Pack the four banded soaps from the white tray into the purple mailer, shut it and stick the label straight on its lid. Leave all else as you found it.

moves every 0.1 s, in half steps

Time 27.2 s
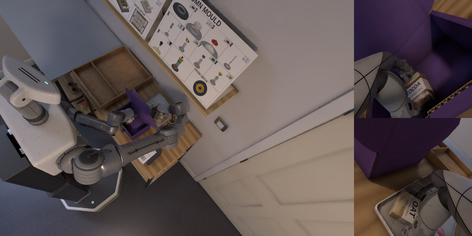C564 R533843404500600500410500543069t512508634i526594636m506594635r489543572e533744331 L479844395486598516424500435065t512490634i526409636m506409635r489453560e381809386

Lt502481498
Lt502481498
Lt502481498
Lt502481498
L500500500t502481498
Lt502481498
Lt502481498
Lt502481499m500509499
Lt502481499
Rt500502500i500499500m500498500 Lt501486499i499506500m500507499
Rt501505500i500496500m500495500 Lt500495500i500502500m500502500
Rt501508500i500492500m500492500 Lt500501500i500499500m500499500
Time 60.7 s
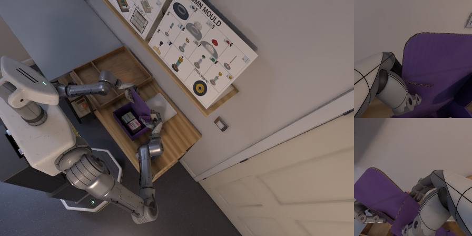C564 R511807386433526570572500569059t512511634i525587635m507586635r489543571e514780249 L491810413541574447421500439002t516467633i525449635m507449633r489453560e367803410

Rt501508500 Lt505462483
Rt500503500i500499500m500499500 Lt505462483
R498500500t500499500i500495500m500495500 Lt505462483
R498500502i500492500m500492500 Lt505462483
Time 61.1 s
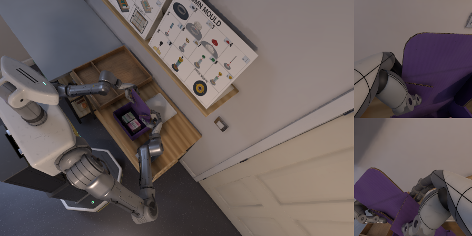C564 R511807386433526570572500569055t513514634i525585635m507585635r489543571e513780249 L491810413541574447421500439002t516467633i525449635m507449633r489453560e367803410

R496500501i500489500m500490500 Lt505462483
R495500503i500489500m500489500 Lt505462483
R495500503i500489500m500489500 Lt505462483
R495498503i500490500m500489500 Lt505462483
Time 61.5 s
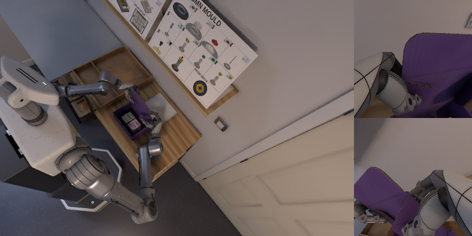C564 R510807387433526570572500569043t512512634i526572636m507572635r489543571e513781249 L490810412541574447421500439002t516467633i525449635m507449633r489453560e367803410

R495498503t501509500i500499499m500500499r500500499 Lt505462483
Rt501509500r500500498 Lt505462483
R497500504t501513499i500499499m500500499 Lt505462483
R499500504t501510499r500500498 Lt505462483
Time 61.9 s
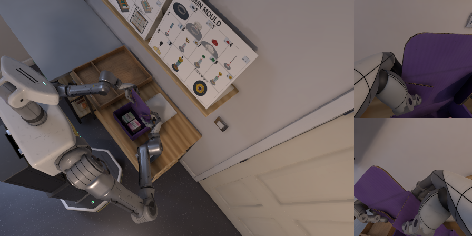C564 R509807387433526570572500569036t513518634i526570635m507570634r489543570e513781249 L491810413541574447421500439002t516467633i525449635m507449633r489453560e367803410

R501500504t501508499 Lt505462483
Rt500507499i500497500m500497500 Lt505462483
R502498502t500507499m500497500 Lt505462483
R502498502t500507499i500498500 Lt505462483
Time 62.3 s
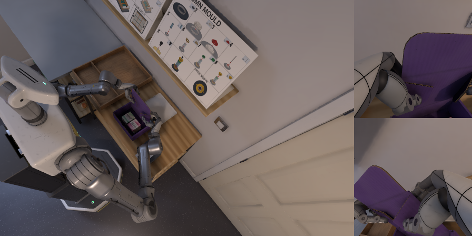C564 R509807388433526570572500569027t514522634i526565634m507566634r489543569e513781250 L491810413541574447421500439002t516467633i525449635m507449633r489453560e367803410

Rt500506500i499498500m500498500 Lt505462483
R500500502t500506500i499497500m500498500 Lt505462483
Rt500507499i500497500m500497500r500501499 Lt505462483
Rt501509498i500496499m499496499 Lt505462483
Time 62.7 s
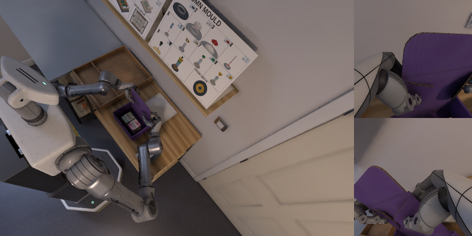C564 R510807388433526570572500569020t515526634i525562635m507563634r489544568e513782250 L491810413541574447421500439002t516467633i525449635m507449633r489453560e367803410

Rt501510498i500496499m499495499 Lt505462483
Rt501510498i499496499r500500499 Lt505462483
R502498500t500510498i499496499m500496499 Lt505462483
Rt500510498i499495499m500496499r500500499 Lt505462483
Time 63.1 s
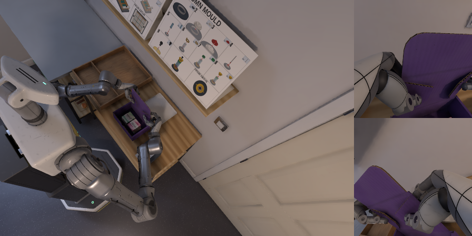C564 R509807388433526570572500569010t516532633i525558634m506559634r489544567e513782250 L491810413541574447421500439002t516467633i525449635m507449633r489453560e367803410

Rt500510498i500495499m500495498r500500499 Lt505462483
Rt500510498i500494499m500494498 Lt505462483
Rt500511497i499493498m500494498r500500499 Lt503468488i495515493m498513493
Rt500513497i498492498m500493498r500500499 L499512496t501487497i498506498m499505498
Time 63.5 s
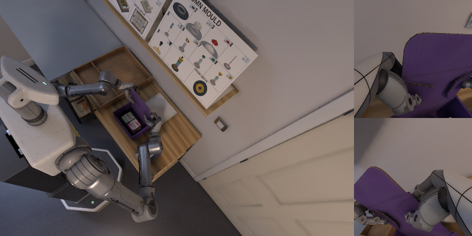C564 R510807388434526570572500569004t516535633i525556634m507556633r489544566e513782250 L490810412541574447421500439002t516467633i525449635m507449633r489453560e367803410

Rt500515495i498492497m499492497 L501508496t500501500i500499500m500499500
R500500500t501517495i498491497m499492497r500500499 L501506496
Rt501520494i498490497m499491496 L498500498
R498502500t501521493m499491496 L488490508t500499500i500497501m500499500
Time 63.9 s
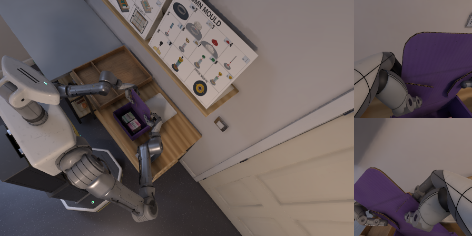C564 R510807388433526570572500569003t516535634i524554635m506554634r489544565e513782250 L491810412540574447421499439006t515471633i525449635m507448633r489453560e367803410

Rt501522492i498490496m499491495r500501499 L476482520t500501500i500496501m500497500
Rt501523491i498489495m499490494 L466476533t499504499i501489501m500491500r500501503
Rt501524491m500489494 L463472538t499506500i501481499m500484501r500502506
Rt501525491i497488495r500500499 L468464545t499509500i501477499m500482502r500503507
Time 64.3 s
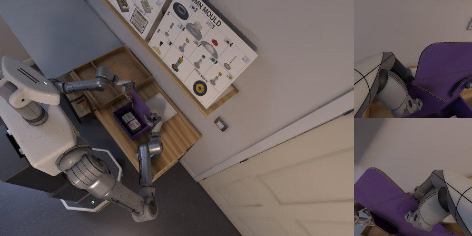C564 R510807388433526570572500569002t516535634i526554635m504554634r489545564e513782250 L485806418541574447421500439019t514475633i525440636m507439633r489454563e363800414

R498504500t501526490m501489494 L476454547t498510500i500481499m500484501r500502507
Rt501527489i496488494m501488493 L496434548t498509500i500487500m500487501r500501505
Rt502528488 L516414547i500493501m500490501
R498504502t502529488i496487493r500500499 L536404538502500502500t500502501
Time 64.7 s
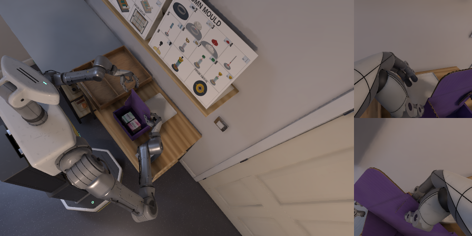C564 R510807388433526570572500569002t516535633i526553635m505554634r489545563e513782250 L484793428541574447421500439049t513486633i526419635m507420635r489456570e364794425

Rt502530487i495486493m501487492 L549408522505500505500t500499500r500500501
R498506500t502531487 L562432482511502510500t500497501
Rt502532486i494485493m501486492r500501499 L570458443515502517500t500497500
Rt502532486i499483492 L573480417517500519500t500497500
